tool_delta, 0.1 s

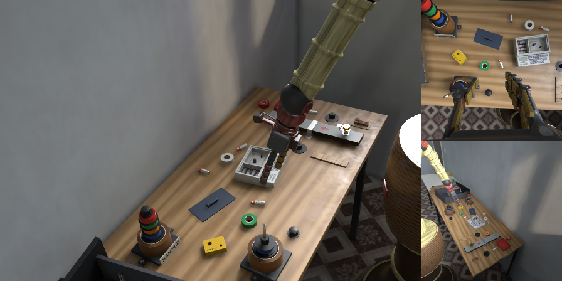R 77 861 945, -25 96 14, 49 0 87, 69. Base. Camera 1082, -7 61 79, 99 11 0

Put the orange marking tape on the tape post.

R516554505494501517502 B500500500
